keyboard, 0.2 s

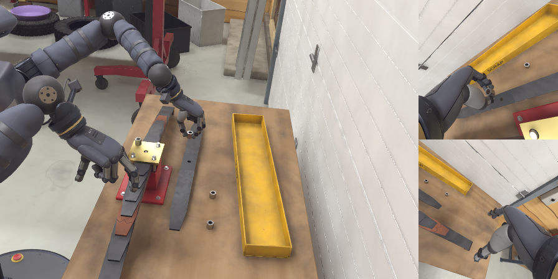R -170 572 716, 0 100 0, 100 0 -10, 96, tips 15 -12 123, 23 106 124, 6 106 125, -10 40 66, -21 39 60. L -2 737 1198, -1 100 1, -100 -1 -7, 13, tips 15 -32 124, 23 -59 126, 6 -61 125, -10 -43 56, -22 -42 51. Base. Camera 892, 5 53 85, 100 -8 0

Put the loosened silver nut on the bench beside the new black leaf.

L> d18 f22 w22 e15 x13
